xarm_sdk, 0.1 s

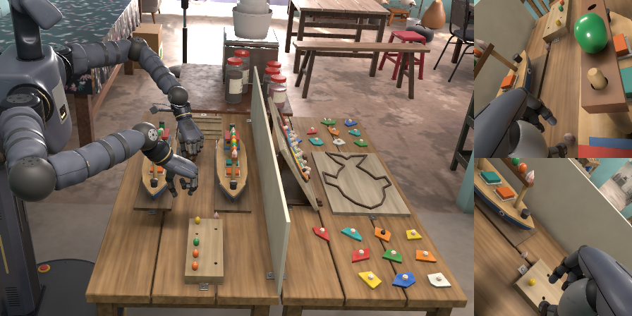R 491 -287 149, 0 1 -100, 98 18 0, 16, tips 15 25 124, 16 68 126, 7 43 74, -10 40 66, -21 39 60. L 514 83 55, 0 0 -100, -43 90 0, 16, tips 15 -25 124, 15 -69 125, 6 -44 75, -10 -40 66, -22 -39 60. Camera 467 -1463 914, 13 87 -48, 99 -11 6
right.set_servo_cartesian([491.1, -287.4, 149.1, -180.0, -0.3, 100.4])
right.set_gripper_position(143)
right.move_thumb(15.1, 24.8, 124.0)
right.move_index(15.6, 68.4, 125.8)
right.move_middle(6.6, 43.5, 73.7)
right.move_ring(-9.9, 40.3, 66.2)
right.move_little(-21.1, 39.0, 59.8)
left.set_servo_cartesian([513.7, 83.1, 55.5, -179.9, 0.0, -154.5])
left.set_gripper_position(144)
left.move_thumb(14.8, -25.0, 124.0)
left.move_index(15.0, -68.8, 125.2)
left.move_middle(6.3, -43.6, 74.7)
left.move_ring(-9.9, -39.9, 66.4)
left.move_little(-21.6, -39.0, 59.9)

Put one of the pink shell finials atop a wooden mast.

right.set_servo_cartesian([502.3, -337.4, 140.1, -180.1, -0.2, 100.4])
right.move_thumb(14.9, 24.7, 124.0)
right.move_index(15.6, 68.2, 125.7)
right.move_middle(6.6, 43.4, 73.5)
right.move_ring(-9.9, 40.4, 66.0)
right.move_little(-21.2, 39.0, 59.6)
left.set_servo_cartesian([514.2, 83.3, 55.8, -179.9, 0.0, -154.5])
left.set_gripper_position(147)
left.move_thumb(14.4, -24.6, 124.0)
left.move_index(14.7, -69.0, 125.1)
left.move_middle(6.1, -43.5, 74.4)
left.move_ring(-9.9, -39.9, 66.5)
left.move_little(-20.9, -38.9, 59.6)
